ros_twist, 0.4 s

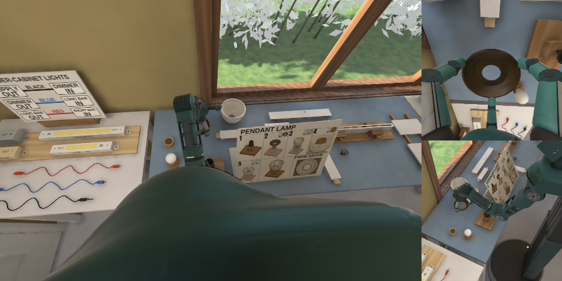R 518 -80 945, 2 0 -100, -78 63 -1, 104, tips 0 -62 152, 52 30 152, -52 30 153. Base. Camera 92 -18 1610, 44 -13 -89, -28 -96 0

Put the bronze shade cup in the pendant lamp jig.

twist: {linear: {x: -0.178, y: -0.024, z: 0.083}, angular: {x: -0.01, y: 0.00, z: -0.11}}
gripper: {position: 0.089}
thumb: {thumb_x: 0.000, thumb_y: 0.000, thumb_z: 0.000}
index: {index_x: 0.000, index_y: 0.000, index_z: 0.000}
middle: {middle_x: 0.000, middle_y: 0.000, middle_z: 0.000}
cmd_vel: {linear: {x: 0.000, y: 0.000}, angular: {z: 0.000}}
